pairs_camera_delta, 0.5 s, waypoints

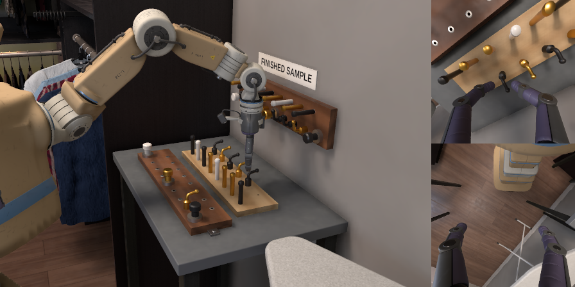R -365 105 593, -1 93 36, 59 -29 75, 126, tips 0 -74 146, 0 74 147. L 90 52 1192, -1 93 36, 12 -36 93, 28, tips 0 23 145, 0 -22 146. Base. Camera 1423, 1 -93 -36

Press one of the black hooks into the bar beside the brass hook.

R: position x=+0 y=+0 z=+0 rotation rx=+0.0 ry=+0.0 rz=-0.1 | L: position x=+0 y=+16 z=+6 rotation rx=-0.1 ry=+3.1 rz=+1.4 grip=+1 index index_x=+0 index_y=+0 index_z=+0 | base forward=+0 left=+0 turn_left=+0.0
